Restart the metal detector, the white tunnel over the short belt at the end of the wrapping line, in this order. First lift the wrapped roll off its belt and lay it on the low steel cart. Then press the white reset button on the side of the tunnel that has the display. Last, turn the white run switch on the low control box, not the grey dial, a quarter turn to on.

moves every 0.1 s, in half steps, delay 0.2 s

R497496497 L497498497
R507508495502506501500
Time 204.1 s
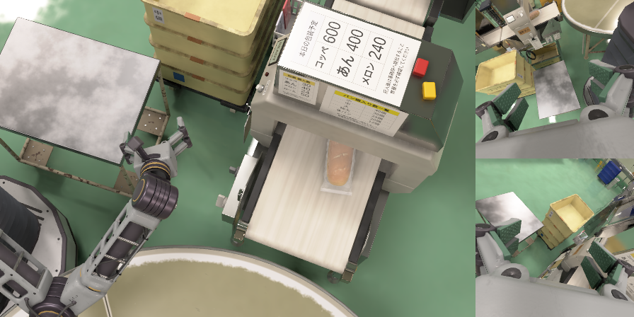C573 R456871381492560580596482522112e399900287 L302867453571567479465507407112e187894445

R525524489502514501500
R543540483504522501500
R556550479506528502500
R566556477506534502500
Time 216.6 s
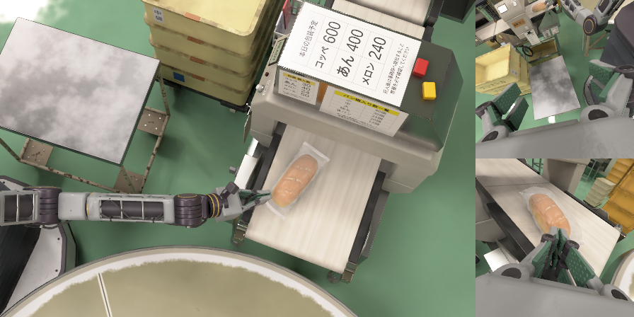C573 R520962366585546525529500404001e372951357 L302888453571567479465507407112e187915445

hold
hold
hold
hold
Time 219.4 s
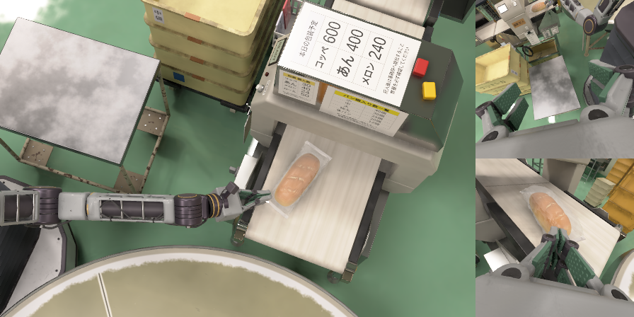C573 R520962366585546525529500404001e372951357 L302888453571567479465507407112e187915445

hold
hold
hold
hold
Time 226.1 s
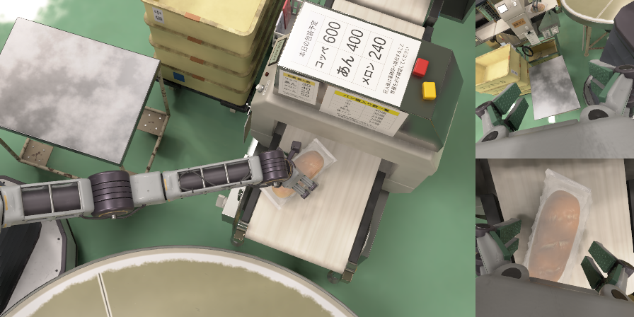C573 R544964384535592518566490425112e425903353 L302888453571567479465507407112e187915445

R496494499501500498460
R496494499501500498460
R494496498500500500460
R494496498500500500460
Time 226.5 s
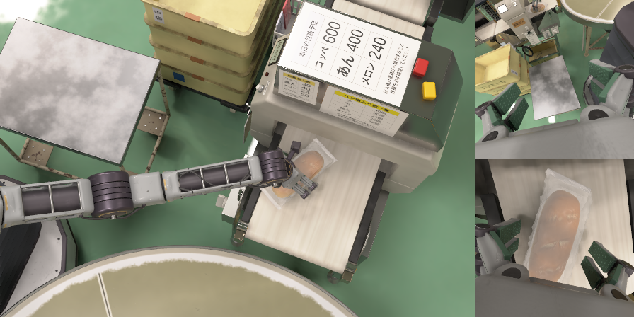C573 R544964384535592519566490425101e424904353 L302888453571567479465507407112e187915445

R496494499500500500474
hold
hold
R490494497
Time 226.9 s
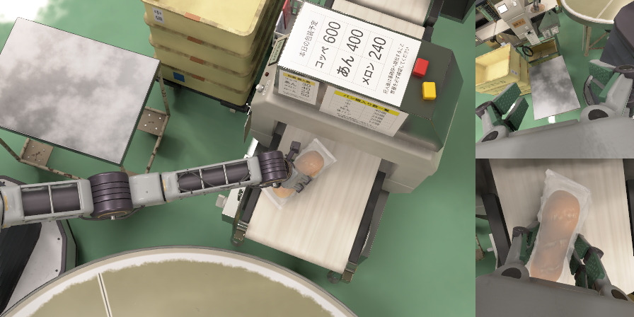C573 R543963384535592519566490425060e425904353 L302888453571567479465507407112e187915445

R480486493500500500494
R466478490
R456472490
R448468493500498500500e466560487
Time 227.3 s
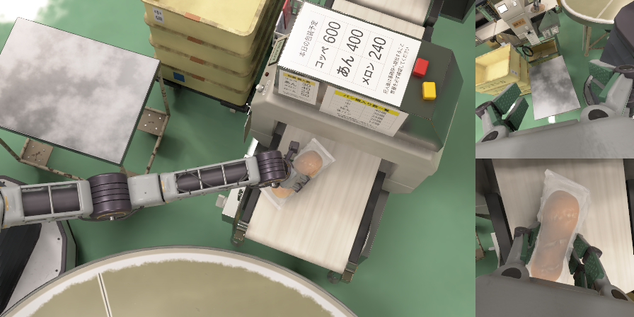C573 R540962383535592519566490425058e421912352 L302888453571567479465507407112e187915445

R439470498500496500500e463558488
R431472502500496500508e457558492
R419474510500496500500e453556497
R411476516499494502506
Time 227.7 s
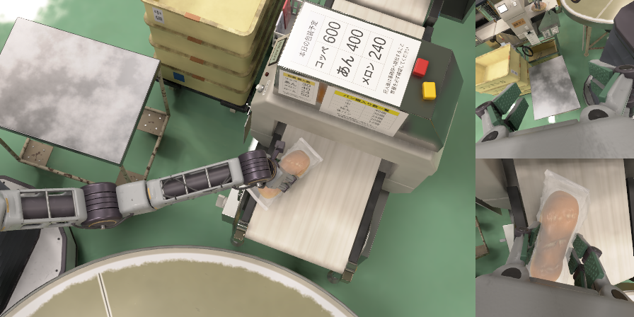C573 R530957382536591519567490426058e412926350 L302888453571567479465507407112e187915445

R404480524499492502500
R399486530500490503500
R398496537500490503500e441546502
R399502543500488503500e442540501
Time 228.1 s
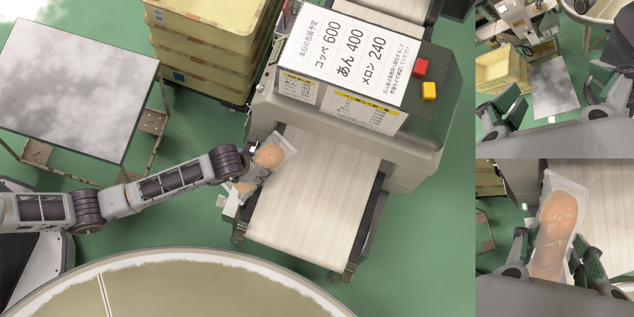C573 R508953387535591521571489430059e399938350 L302888453571567479465507407112e187915445

R401508547500486500500e442536504
R404510550500486500500e441532505
R405516554499486502500e444528505
R408518556500484503500e446524505
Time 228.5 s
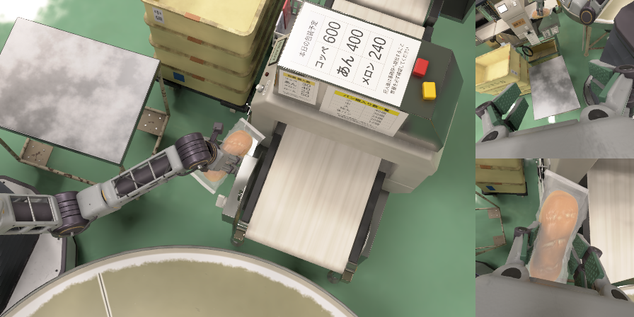C573 R489955396533591523576489436059e385947350 L302888453571567479465507407112e187915445

R410522558502484501500e445522503
R410526558502482501500e445520503
R412526559500482500500e449516502
R412526559500480500500e452514499
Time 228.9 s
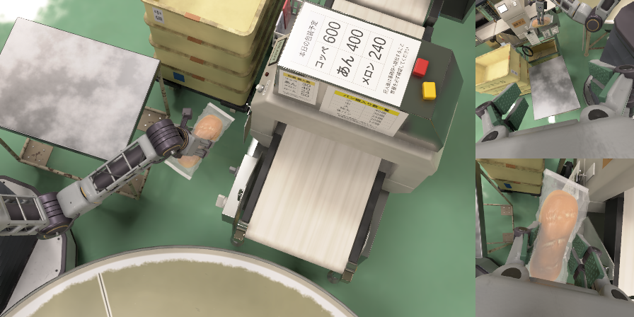C573 R468960410529592528584490446059e373952350 L302888453571567479465507407112e187915445

R413526557500478500500e454512498
R413528557502474501500e459510497
R413528557502472501500e463508495
R413528555500470500500e467506496
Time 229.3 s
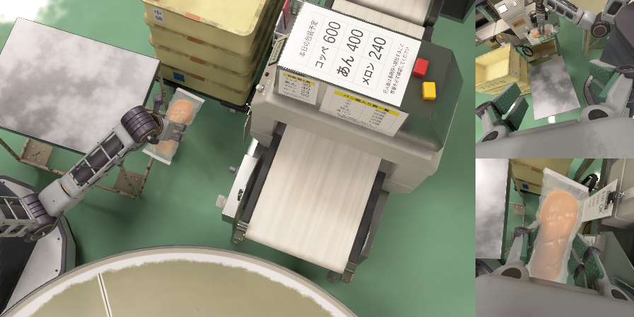C573 R449967423524592532591489461059e362955349 L301888453571567479465507407112e187915445

R413528555500468500500e471506497
R413528555502466501500e477504496
R415526554502464501500e481502497
R419526550500464500500e487500500
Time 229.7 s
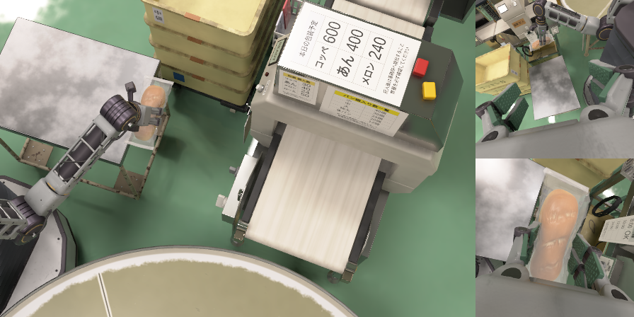C573 R433973434518592536597489480059e355957348 L301888453571567479465507407112e187915445

R422526547500464500500e490500502
R425526546502462501500e495500503
R426528545502462501500e498500506
R427532543502464501500e499498507
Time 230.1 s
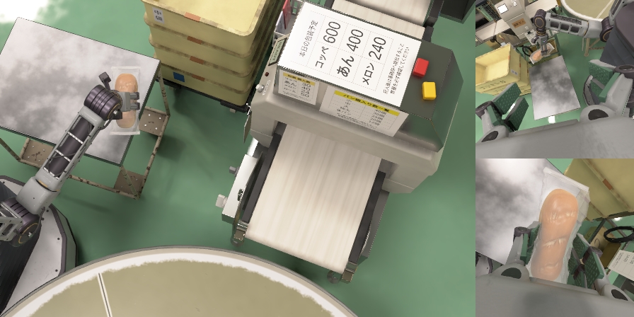C573 R413980447506592539599489511059e353957347 L301888453571567479465507407112e187915445

R427540543502464501500
R429548545500464500500
R437558538500468500500
R447564532502472501500
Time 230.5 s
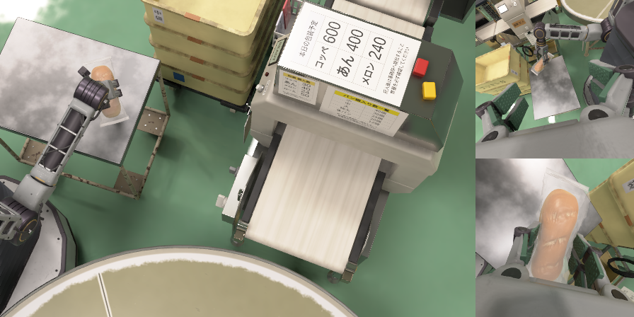C573 R397990457494592539592490537059e352956349 L301888453571567479465507407112e187915445

R462564520502480501500
R478556510500488500500
R492544504
R497530500
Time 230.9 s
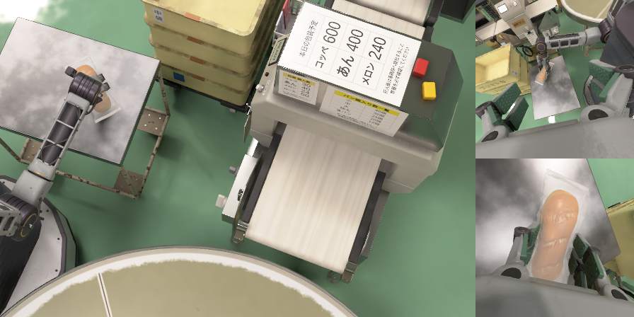C573 R389999463488592537585490552059e352956351 L301888453571567479465507407112e187915445

R498514499
hold
hold
hold
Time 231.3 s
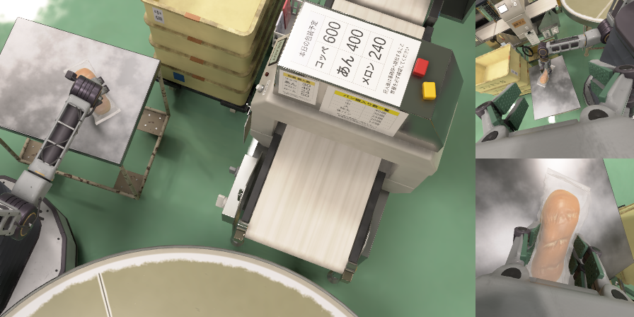C573 R388999463488592538585490552059e351956351 L301888453571567479465507407112e187915445

R500500497502500501540
R500500497502500501540
R501498498500500500539
hold
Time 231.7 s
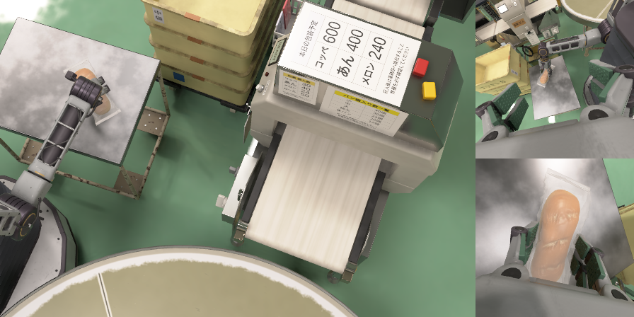C573 R388999463487592538585490552086e351956350 L301888453571567479465507407112e187915445

hold
hold
R500488497
R501468498500498500500e512500502
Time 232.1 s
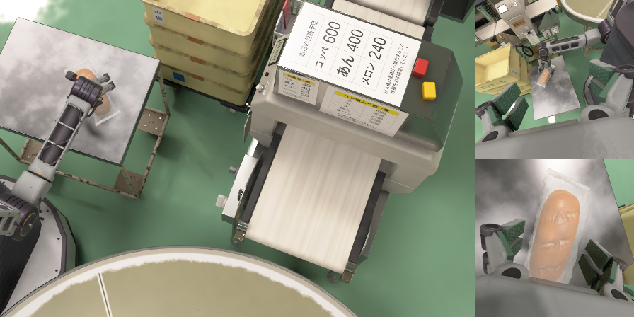C573 R388999463488592538585490552103e351956351 L301888453571567479465507407112e187915445

R507446498498496499500
R514430496495494496500
R525418498492488494500
R541410498486482488500
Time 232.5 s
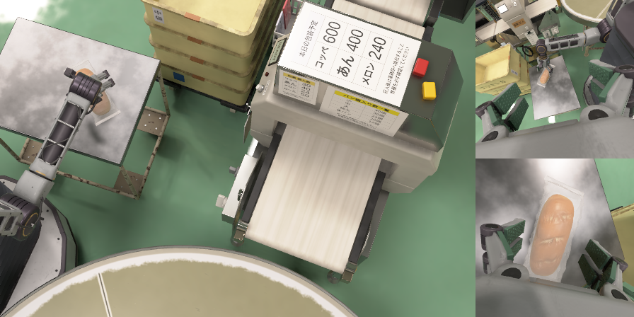C573 R390998462488592536583490554103e354956351 L301888453571567479465507407112e187915445

R555410497480476486500
R569414495477470484500
R578422495474464481500
R585430495471462478500
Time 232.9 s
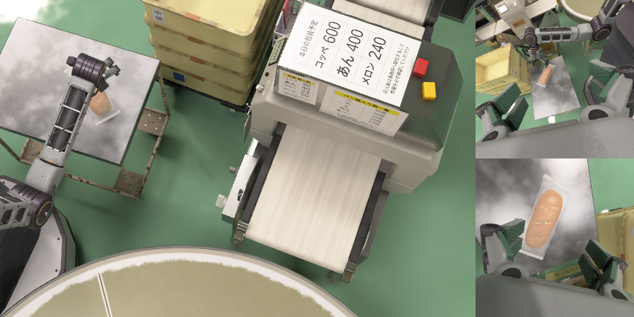C573 R401980462492597522572490569103e367951360 L301888453571567479465507407112e187915445

R586436497470460477500e593438551
R589440496470460477500
R586444494470462477500
R579446493472464477500
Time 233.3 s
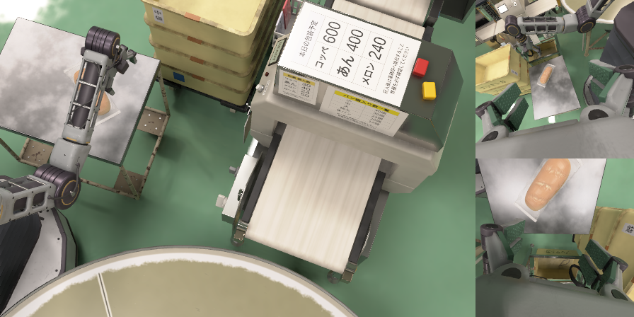C573 R420967461505600500546498589103e387939370 L301888453571567479465507407112e187915445

R572444492475466479500
R567444491477466481500e564436514
R567440491475466479500e576422503
R574434486474464478500e572416501
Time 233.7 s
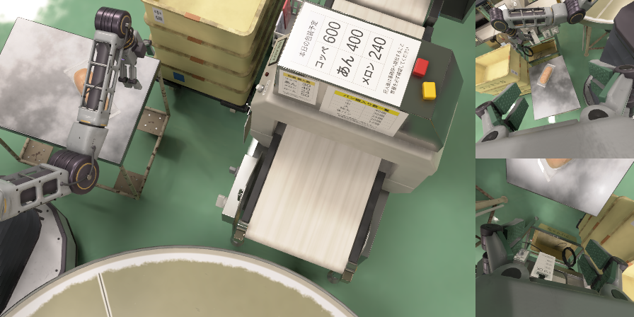C573 R436955460523596484521511597103e400926375 L301888453571567479465507407112e187915445

R578428485473462480500e557422503
R578424485471460478500e543434502
R575420485472460477500
R574418483472462477500
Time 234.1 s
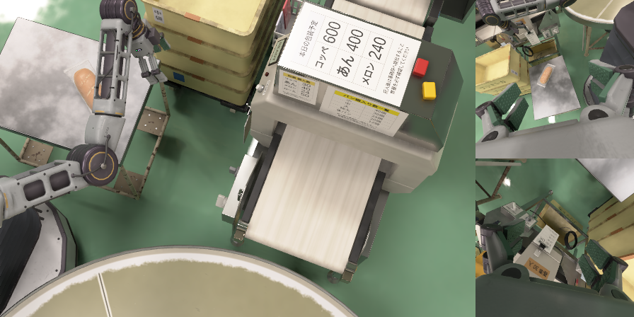C573 R455939457547584473493533594103e413910374 L302888453571567479465507407112e187915445

R571416484472462477500
R569416482472460477500
R567416483472462477500
R564420483474466478500
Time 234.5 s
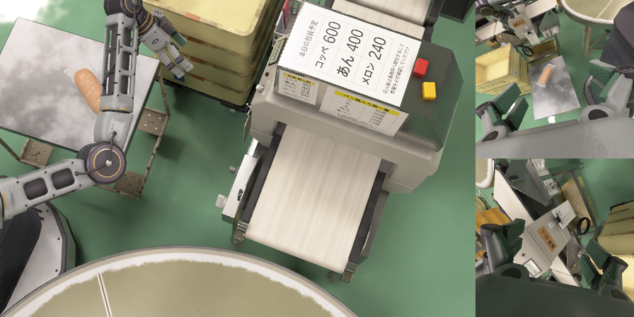C573 R471921453567569474475555580103e420900370 L302888453571567479465507407112e187915445

R555428484477468481500
R546438486482472485500
R532452490486480488500
R515474494494490492500
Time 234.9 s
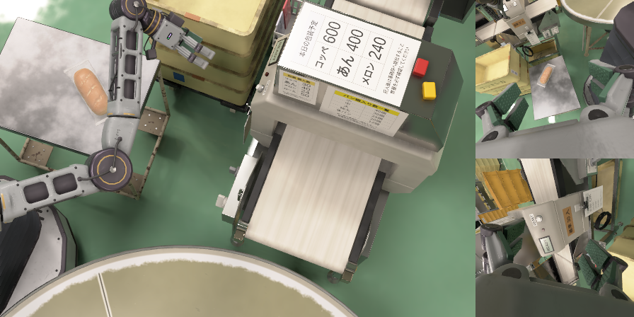C573 R482908451579557479467569564103e425893363 L302888453571567479465507407112e187915445

hold
hold
hold
hold
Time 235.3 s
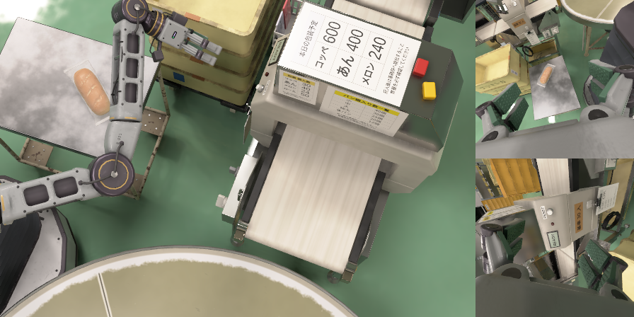C573 R484906450582554481466572561103e426892362 L302888453571567479465507407112e187915445

hold
R500496497
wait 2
R497496497
hold
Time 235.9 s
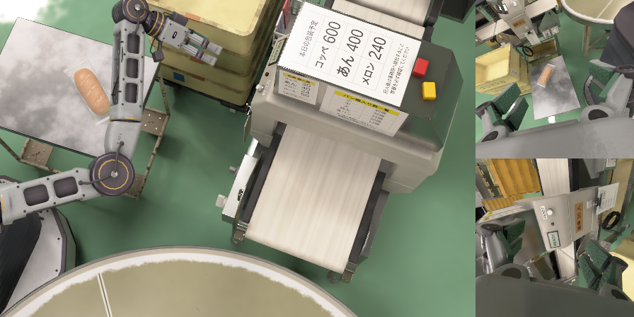C573 R484906450582554481466572561103e426892362 L302888453571567479465507407112e187915445

R497496497500500500460
R512502492500502500460
R531512484500504497460e502496501
R546522479500506497460
R557526475500508497460
R563530472500508497460
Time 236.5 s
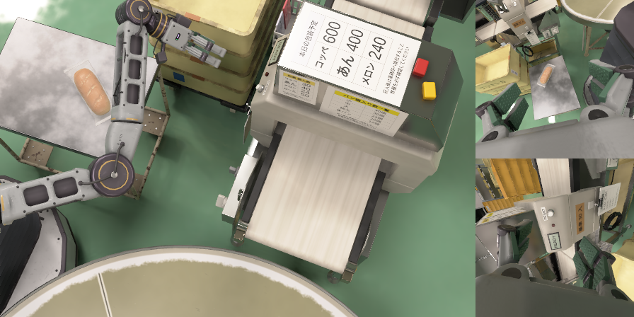C573 R490909447582553479469573561055e427892361 L302888453571567479465507407112e187915445

R566532471498508496460
R563530472498506496476
R556526477500504497500
R546522479500502497500
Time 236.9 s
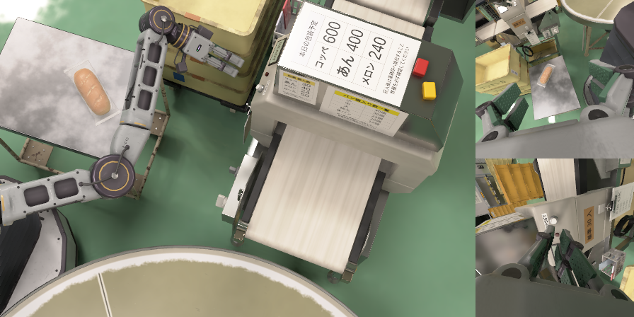C573 R505916442582551473474574562000e426893361 L302888453571567479465507407112e187915445

R535518483500502497500
R526512488
R519508490
R514506493
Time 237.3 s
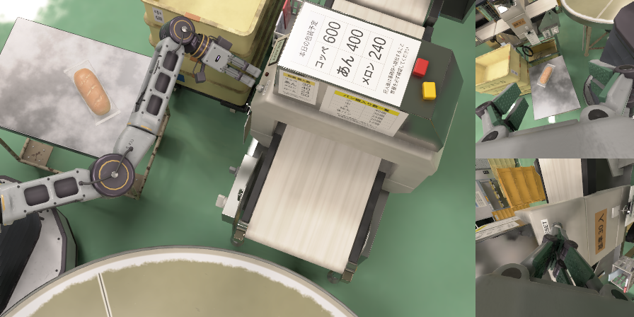C573 R513921438582550471477575562000e426894362 L302888453571567479465507407112e187915445

R508504494
R508502494
R514506493
hold
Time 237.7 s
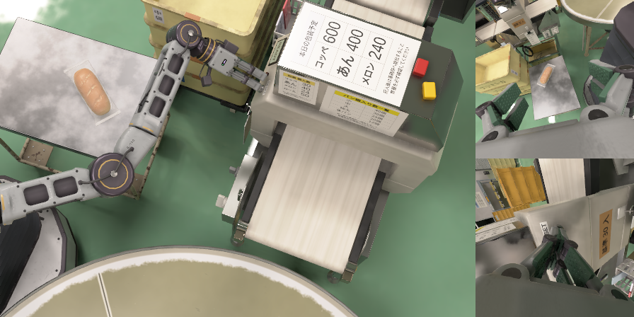C573 R515922437582550472476575562000e426894362 L301888453571567479465507407112e187915445

hold
R507502495
R498498499
R486490501
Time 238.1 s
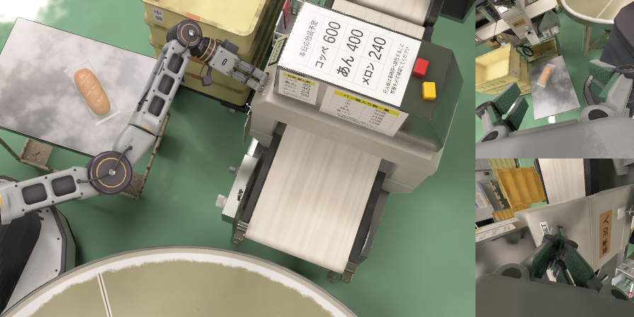C573 R516922437582550471477575562000e425894362 L301888453571567479465507407112e187915445

R471480507
R465476510e501492506
R468476510
R479482503 L496498499
